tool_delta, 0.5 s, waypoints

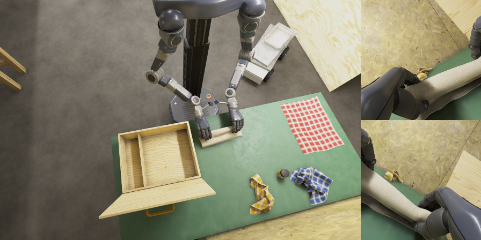R 175 1180 385, 29 73 -62, 18 -67 -72, 17, tips 15 32 124, 21 62 125, 4 65 125, -12 71 121, -28 61 110. L 333 1175 423, 2 72 -69, -18 68 71, 17, tips 15 -33 124, 21 -65 126, 3 -64 126, -13 -56 122, -28 -58 109. Base. Camera 2060, 0 92 39, 100 0 0

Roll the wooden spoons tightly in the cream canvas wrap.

R500501502500500500499t501502500i500499500m500500500r500500500l500500500 L500504505498500500485t500499500i500504499m500503499r500500500l500499500 B500500500
